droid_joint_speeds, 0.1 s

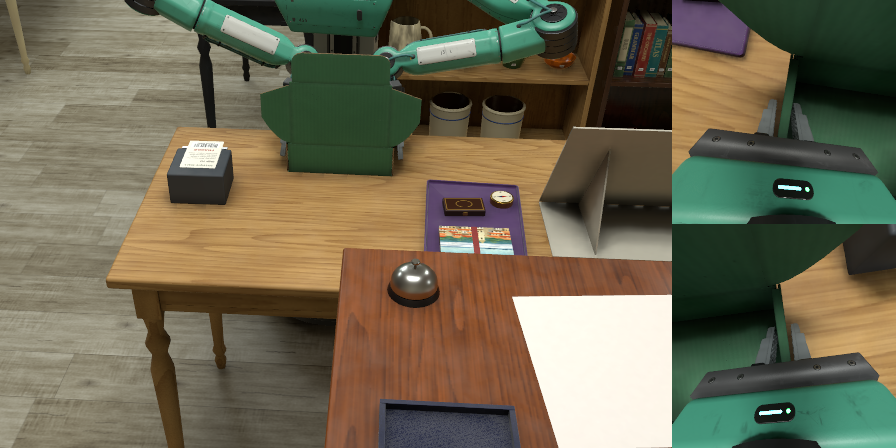R joints 95 17 -118 116 -131 76 -76, 534 -28 25, 54 -5 -84, 10 -99 12, 22. L joints 79 48 -105 130 37 -86 94, 508 206 25, 53 15 -84, 10 -99 -12, 22. Torso joints 562. Base. Camera 2074 331 954, -80 -13 -58, -16 99 0

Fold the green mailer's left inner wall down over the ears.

[0.36, 0.08, 0.26, 0.38, 0.37, 0.26, 0.00, 0.69, 0.27, 0.07, 0.32, 0.41, 0.42, -0.41, -0.02, 0.68, -0.002, 0.000, 0.000, 0.00]
